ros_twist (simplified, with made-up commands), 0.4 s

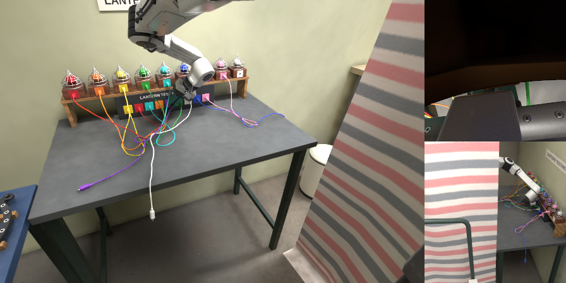R 917 -11 875, 40 56 -72, 0 -79 -61, 11. Base. Camera -33 187 1309, 76 -33 -56, -39 -92 1

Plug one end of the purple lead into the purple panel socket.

twist: {linear: {x: 0.020, y: -0.001, z: 0.000}, angular: {x: 0.00, y: 0.00, z: 0.00}}
gripper: {position: 0.000}
cmd_vel: {linear: {x: -0.001, y: 0.000}, angular: {z: 0.000}}
